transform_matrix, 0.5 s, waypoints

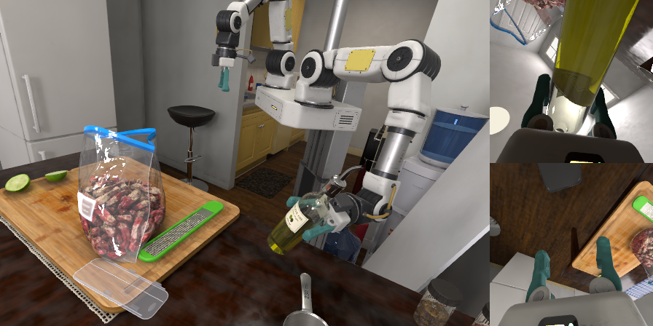R 337 47 327, 0 0 -100, 0 100 0, 72. L 244 559 149, 99 15 -3, -15 91 -40, 60. Camera 483 935 432, -26 -88 -39, -97 23 12
right matrix: -1.000 0.000 0.000 0.337 0.000 1.000 -0.003 0.047 0.000 -0.003 -1.000 0.327; gripper: 0.072
left matrix: 0.036 -0.148 0.988 0.244 -0.396 0.906 0.150 0.559 -0.918 -0.397 -0.026 0.149; gripper: 0.060

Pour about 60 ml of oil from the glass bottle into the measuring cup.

right matrix: -1.000 0.000 0.000 0.336 0.000 1.000 -0.002 0.047 0.000 -0.002 -1.000 0.327
left matrix: 0.185 -0.238 0.953 0.319 -0.668 0.681 0.300 0.573 -0.721 -0.693 -0.033 0.139; gripper: 0.051
